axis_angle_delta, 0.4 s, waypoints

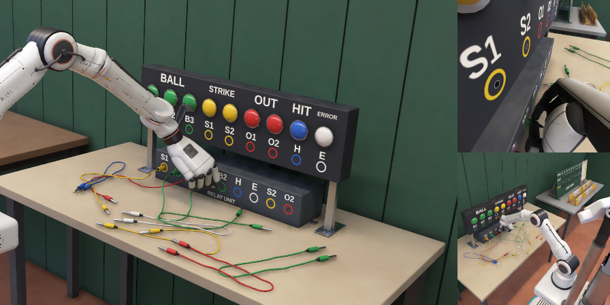R 836 -154 44, 47 19 -86, 1 -98 -21, 0, tips 22 51 154, 26 81 157, 9 64 89, -14 61 80, -32 59 73. Base. Camera -639 -1308 755, 77 56 -30, 60 -80 7

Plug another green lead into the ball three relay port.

position: -2.4 -0.3 1.5; rotation: 0.16 0.94 0.31 0.2; gripper: 0.9; thumb: 0.1 -0.6 0.0; index: -0.1 0.6 0.0; middle: 0.0 -0.2 0.9; ring: 0.0 -0.1 0.6; little: 0.1 -0.3 0.3
base: 0.0 0.0 0.0
